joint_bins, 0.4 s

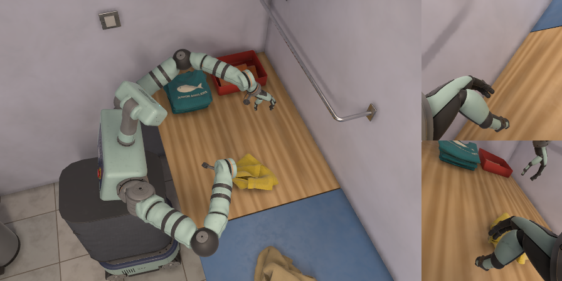R joints 100 79 -70 124 120 -72 48, 459 -132 892, -28 -1 -96, 68 70 -21, 48, tips 13 9 105, 18 70 105, 3 70 105. L joints 124 53 -97 72 108 -66 61, 719 137 957, 0 0 -100, -99 13 0, 56, tips 13 -5 105, 18 -74 105, 4 -74 105. Torso joints 118. Base. Camera 249 -884 2265, 12 56 -82, 98 -22 0

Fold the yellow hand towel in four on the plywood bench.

125 108 113 125 124 129 134 152 128 128 128 128 128 128 128 128 128 128 128 128 128 128 128 128 177 128 128 128 128 128 128 128 128 128 129 128 128 128
